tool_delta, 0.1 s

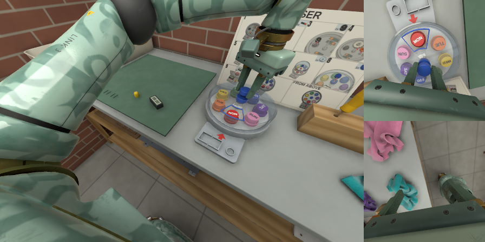R 543 112 -195, 0 100 0, -52 0 -85, 110. L 192 221 307, -1 100 0, -45 0 89, 32. Base. Head 32 50. Camera 330, 0 77 64, 100 0 0

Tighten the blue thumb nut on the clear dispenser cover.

R500499500 L499501501501499553496 B500500500
